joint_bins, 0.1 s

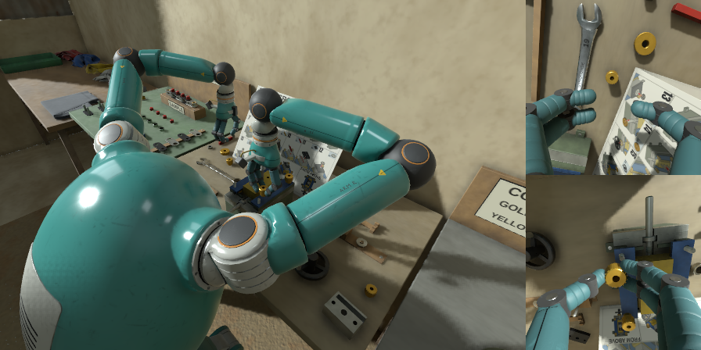R joints 126 55 -59 132 -63 97 -158, 305 -68 991, 0 -1 -100, 7 100 -1, 15, tips 0 -16 145, 12 16 146, -12 17 146. L joints 143 86 -104 116 -68 83 69, 451 254 958, 0 0 -100, 97 26 0, 36, tips 0 28 130, 12 -26 131, -12 -26 130. Torso joints 378. Base. Camera -96 -437 1453, 58 54 -61, 69 -72 2

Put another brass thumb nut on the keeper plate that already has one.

127 124 128 128 126 128 121 0 128 128 128 128 128 128 128 128 128 128 128 128 128 128 128 128 74 128 128 128 128 128 128 128 128 128 128 128 128 128
